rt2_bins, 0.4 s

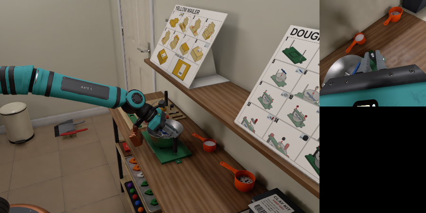R 858 -26 129, 71 -27 -64, -36 -93 0, 18. Base. Camera 557 -899 722, 23 86 -45, 96 -27 -2

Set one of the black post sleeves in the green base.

0 128 128 120 127 128 127 255 128 128 128
